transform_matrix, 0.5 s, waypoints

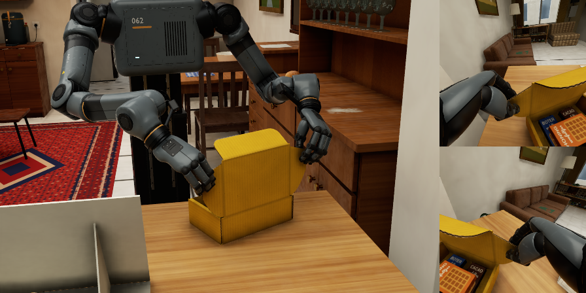R 671 13 174, -14 48 -87, 94 34 4, 1, tips 17 38 124, 24 55 125, 6 56 124, -13 52 121. L 566 298 171, 20 -46 -87, -94 -34 -4, 2, tips 17 -36 124, 24 -55 125, 6 -54 125, -13 -52 121. Base. Camera 1692 -204 589, -93 23 -30, 25 97 -3
right matrix: -0.315 0.939 -0.136 0.671 0.807 0.340 0.482 0.013 0.499 0.042 -0.865 0.174; gripper: 0.001; thumb: 0.017 0.038 0.124; index: 0.024 0.055 0.125; middle: 0.006 0.056 0.124; ring: -0.013 0.052 0.121
left matrix: 0.274 -0.941 0.197 0.566 -0.824 -0.336 -0.457 0.298 0.496 -0.037 -0.867 0.171; gripper: 0.002; thumb: 0.017 -0.036 0.124; index: 0.024 -0.055 0.125; middle: 0.006 -0.054 0.125; ring: -0.013 -0.052 0.121
base: 0.000 0.000 0.000

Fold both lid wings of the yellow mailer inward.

right matrix: -0.308 0.942 -0.132 0.671 0.810 0.332 0.483 0.013 0.499 0.041 -0.866 0.173; gripper: 0.000; thumb: 0.019 0.057 0.116; index: 0.023 0.045 0.121; middle: 0.006 0.050 0.122; ring: -0.013 0.050 0.121
left matrix: 0.281 -0.938 0.201 0.566 -0.821 -0.344 -0.455 0.297 0.497 -0.037 -0.867 0.172; gripper: 0.000; thumb: 0.019 -0.055 0.117; index: 0.023 -0.045 0.120; middle: 0.006 -0.048 0.122; ring: -0.013 -0.049 0.121
